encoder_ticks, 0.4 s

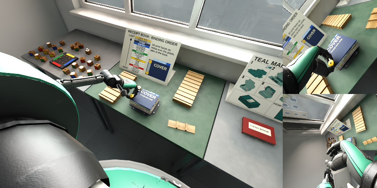R joints 59 74 -50 111 -27 49 -117, 423 -123 1338, -29 92 26, 70 38 -60, 19, tips 15 30 124, 24 64 125, 6 64 125, -10 40 66, -22 39 59. L joints 9 63 -35 93 59 -32 0, 441 348 840, 0 1 -100, -94 34 1, 17, tips 15 -31 123, 24 -63 125, 6 -63 123, -10 -43 56, -22 -42 51. Torso joints 389. Base. Head 32 50. Camera 71 40 1442, 53 34 -78, 53 -85 -1
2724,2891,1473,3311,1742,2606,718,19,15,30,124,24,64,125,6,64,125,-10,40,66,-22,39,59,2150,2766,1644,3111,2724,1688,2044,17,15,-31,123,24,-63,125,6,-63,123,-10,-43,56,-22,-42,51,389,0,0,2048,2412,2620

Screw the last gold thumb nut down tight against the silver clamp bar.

2726,2888,1472,3310,1739,2606,721,19,15,30,124,24,64,125,6,64,125,-10,40,66,-21,39,59,2258,2716,1614,2945,3142,1525,1347,2,17,-52,116,22,-51,121,5,-55,121,-11,-43,56,-22,-42,51,389,0,0,2048,2412,2620
